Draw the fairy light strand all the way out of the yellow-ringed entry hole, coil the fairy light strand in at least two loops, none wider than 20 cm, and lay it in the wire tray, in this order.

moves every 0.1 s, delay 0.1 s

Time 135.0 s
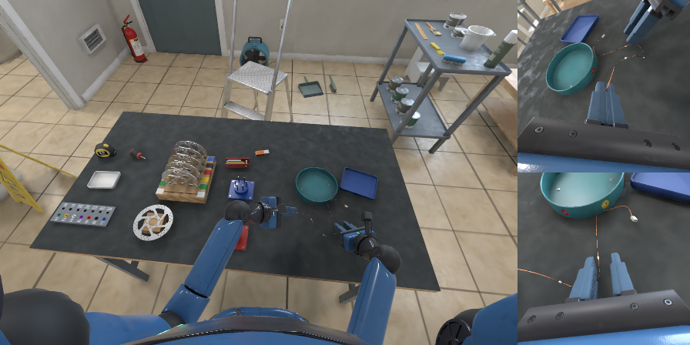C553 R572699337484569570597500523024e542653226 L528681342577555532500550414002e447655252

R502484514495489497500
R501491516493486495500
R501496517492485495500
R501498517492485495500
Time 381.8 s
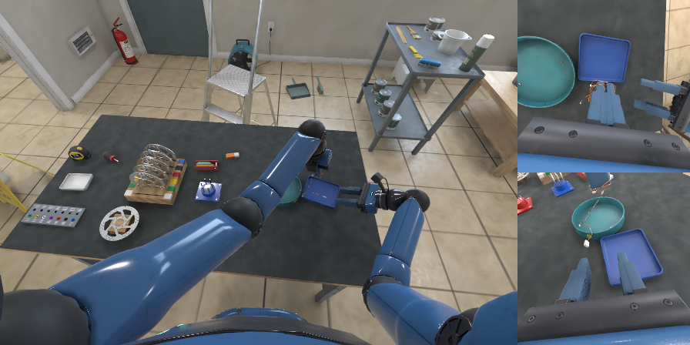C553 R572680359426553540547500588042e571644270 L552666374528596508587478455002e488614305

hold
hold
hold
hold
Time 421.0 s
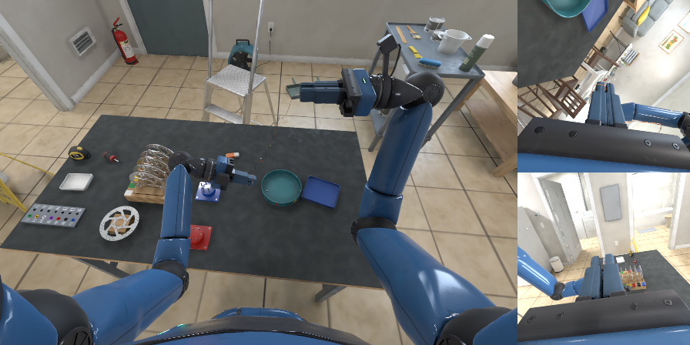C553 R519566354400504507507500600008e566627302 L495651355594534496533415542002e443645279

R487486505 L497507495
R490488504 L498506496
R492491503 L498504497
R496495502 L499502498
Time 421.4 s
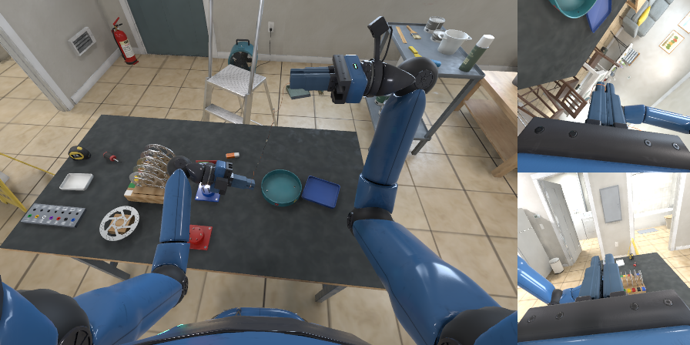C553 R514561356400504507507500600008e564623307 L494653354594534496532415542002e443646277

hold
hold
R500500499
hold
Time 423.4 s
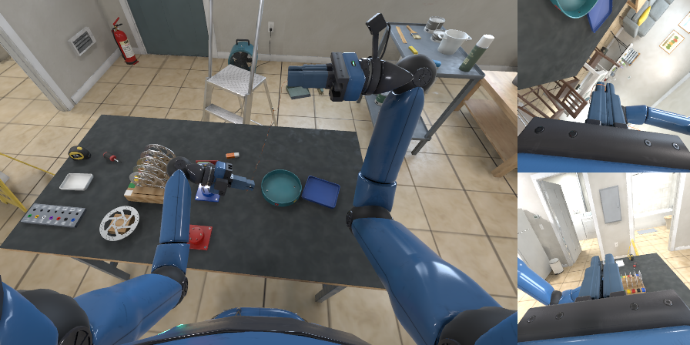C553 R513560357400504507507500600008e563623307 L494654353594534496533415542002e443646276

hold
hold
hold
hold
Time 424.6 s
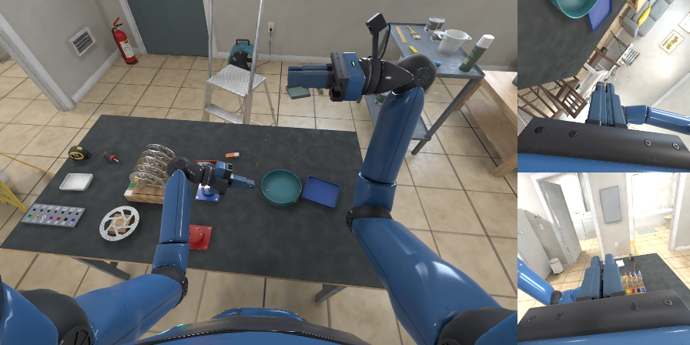C553 R513560357400504507507500600008e563623307 L494654353594534496533415542002e443646276

hold
hold
hold
hold
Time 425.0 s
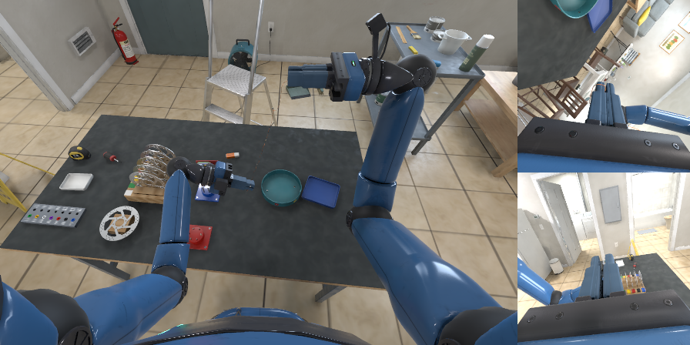C553 R513560357400504507507500600008e563623307 L494654353594534496533415542002e443646276

hold
hold
hold
hold
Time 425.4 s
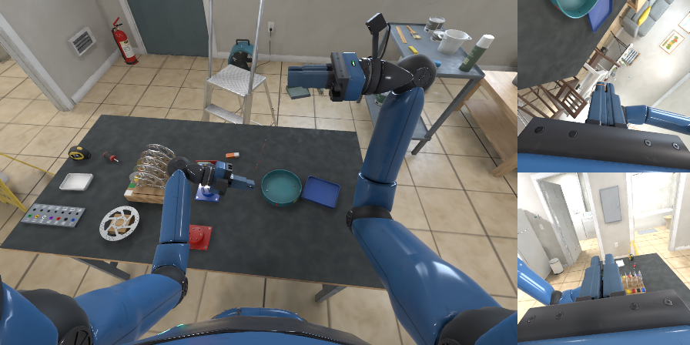C553 R513560357400504507507500600008e563623307 L494654353594534496533415542002e443646276

hold
hold
hold
hold
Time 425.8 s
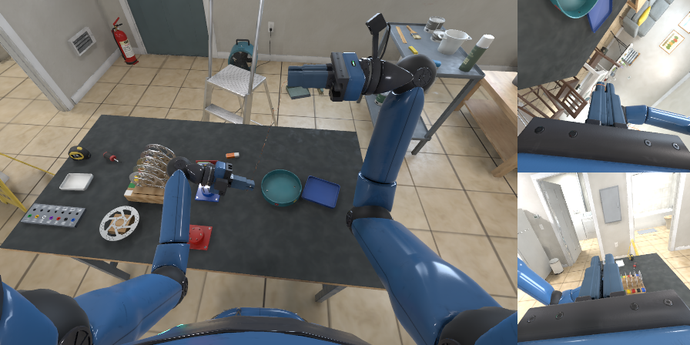C553 R513560357400504507507500600008e563623307 L494654353594534496533415542002e443646276

hold
hold
hold
hold
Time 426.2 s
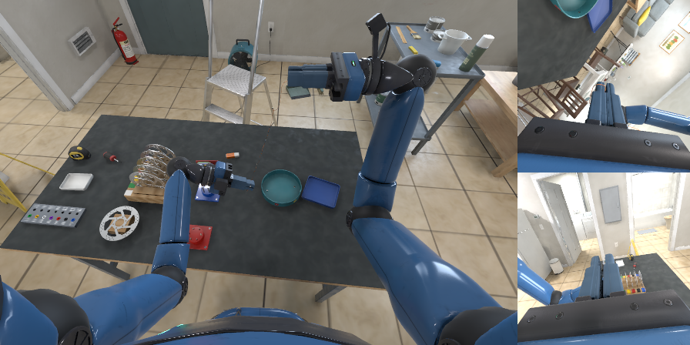C553 R513560357400504507507500600008e563623307 L494654353594534496533415542002e443646276

hold
hold
hold
hold
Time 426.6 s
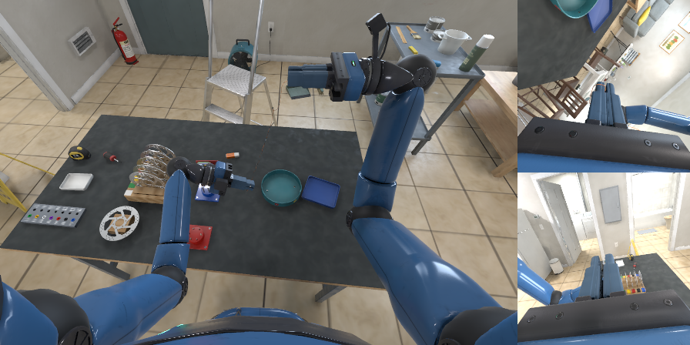C553 R513560357400504507507500600008e563623307 L494654353594534496533415542002e443646276

hold
hold
hold
hold
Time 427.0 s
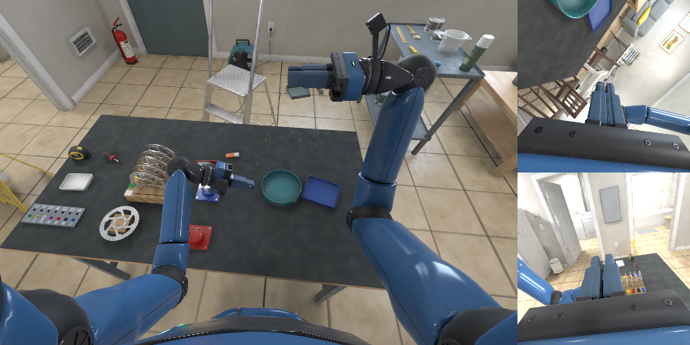C553 R513560357400504507507500600008e563623307 L494654353594534496533415542002e443646276

hold
hold
hold
hold
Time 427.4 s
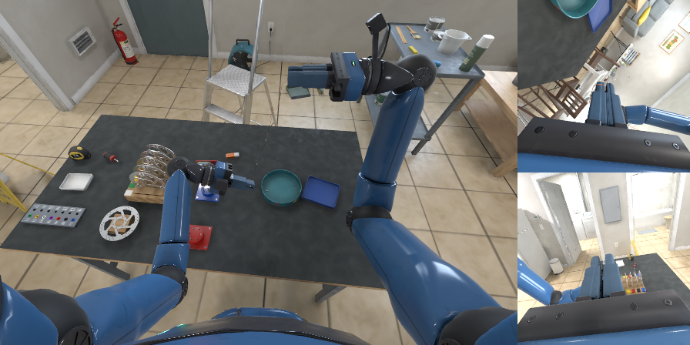C553 R513560357400504507507500600008e563623307 L494654353594534496533415542002e443646276

hold
hold
hold
hold
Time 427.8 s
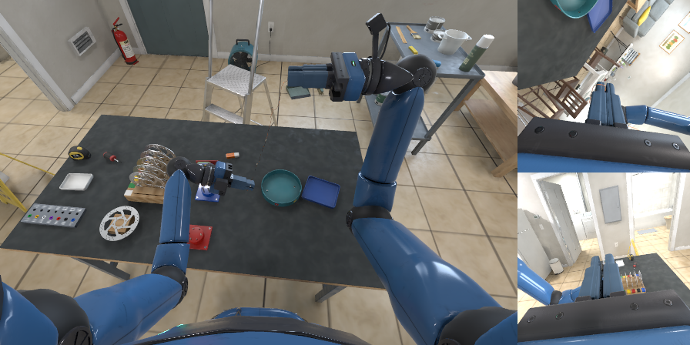C553 R513560357400504507507500600008e563623307 L494654353594534496533415542002e443646276

hold
hold
hold
hold
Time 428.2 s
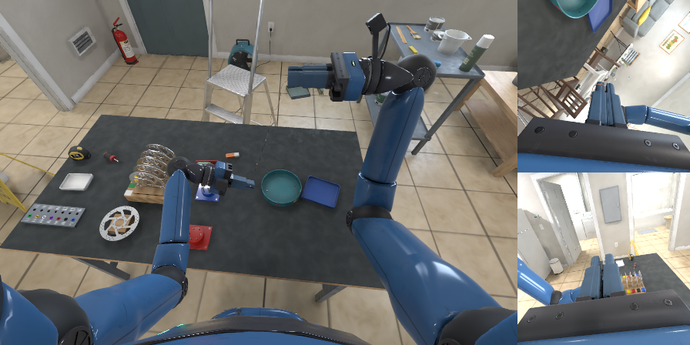C553 R513560357400504507507500600008e563623307 L494654353594534496533415542002e443646276

hold
hold
hold
hold
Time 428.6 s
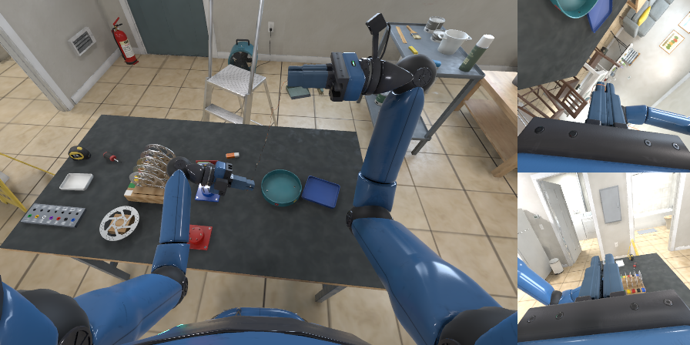C553 R513560357400504507507500600008e563623307 L494654353594534496533415542002e443646276

hold
hold
hold
hold
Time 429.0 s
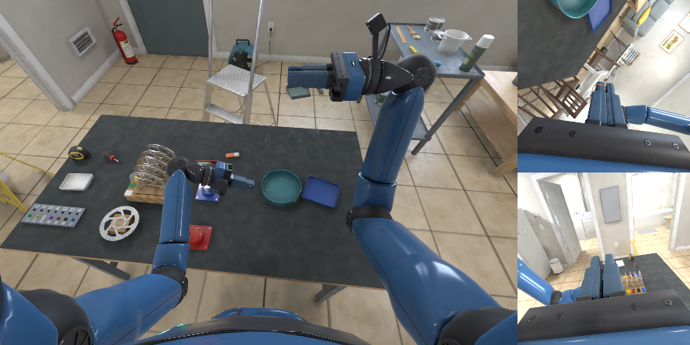C553 R513560357400504507507500600008e563623307 L494654353594534496533415542002e443646276

hold
hold
hold
hold
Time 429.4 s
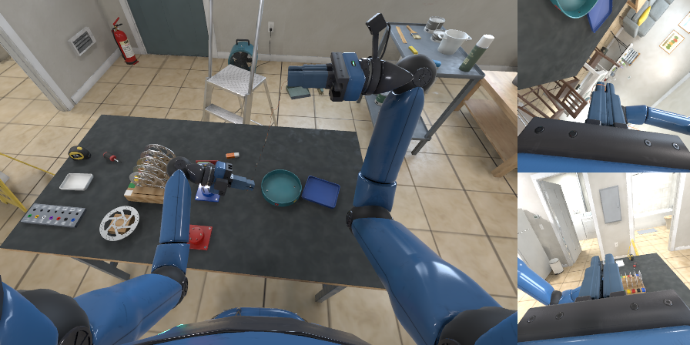C553 R513560357400504507507500600008e563623307 L494654353594534496533415542002e443646276

hold
hold
hold
hold
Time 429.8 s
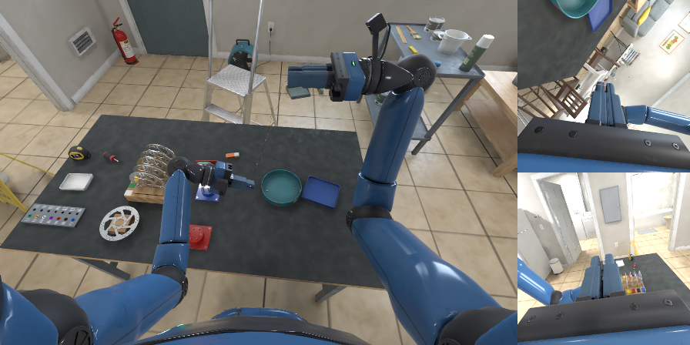C553 R513560357400504507507500600008e563623307 L494654353594534496533415542002e443646276

hold
hold
hold
hold
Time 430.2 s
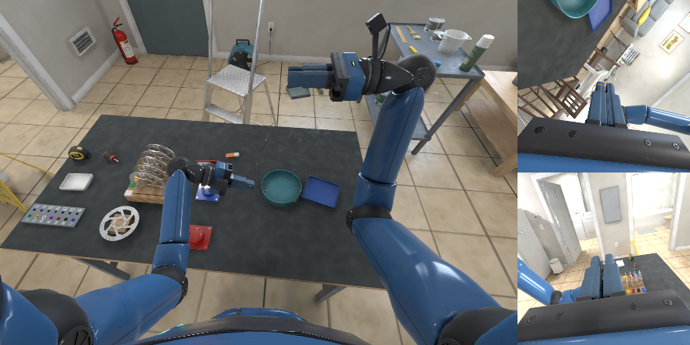C553 R513560357400504507507500600008e563623307 L494654353594534496533415542002e443646276

hold
hold
hold
hold
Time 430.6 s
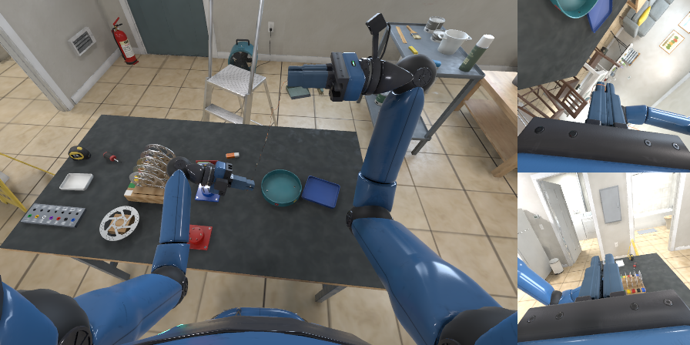C553 R513560357400504507507500600008e563623307 L494654353594534496533415542002e443646276

hold
hold
hold
hold
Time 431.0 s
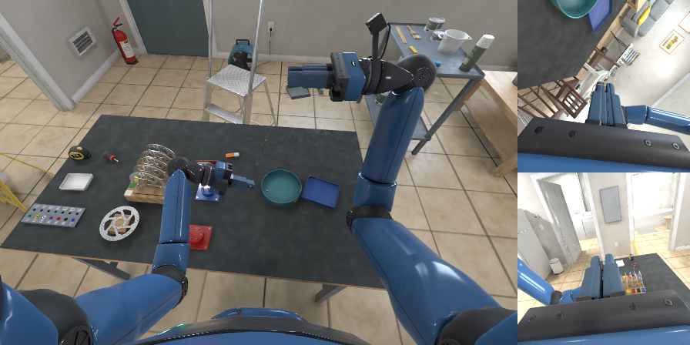C553 R513560357400504507507500600008e563623307 L494654353594534496533415542002e443646276

hold
hold
hold
hold
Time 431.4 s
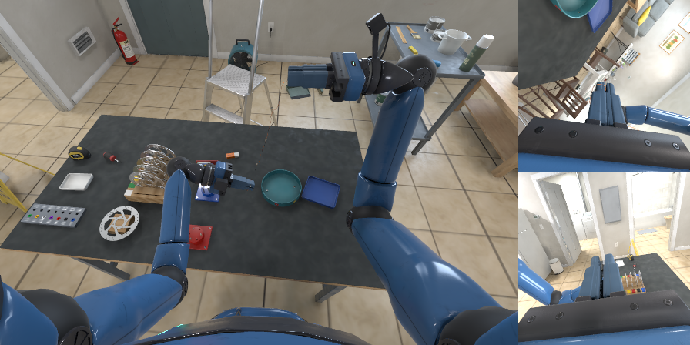C553 R513560357400504507507500600008e563623307 L494654353594534496533415542002e443646276

hold
hold
hold
hold
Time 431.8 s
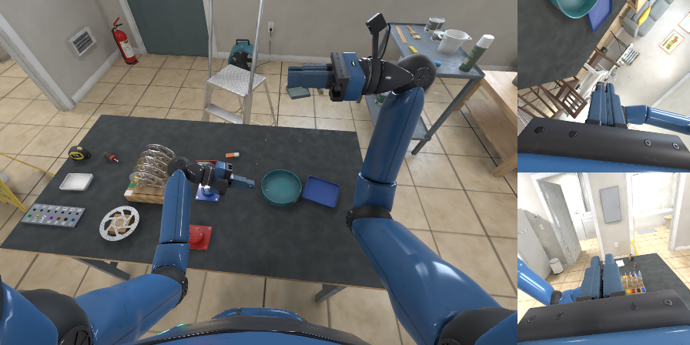C553 R513560357400504507507500600008e563623307 L494654353594534496533415542002e443646276

hold
hold
hold
hold
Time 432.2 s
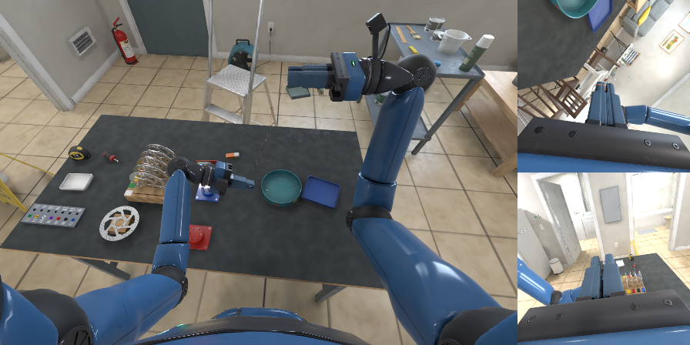C553 R513560357400504507507500600008e563623307 L494654353594534496533415542002e443646276

hold
hold
hold
hold
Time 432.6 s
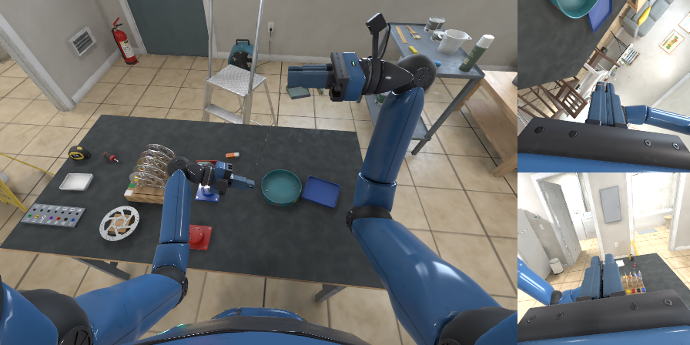C553 R513560357400504507507500600008e563623307 L494654353594534496533415542002e443646276

hold
hold
hold
hold
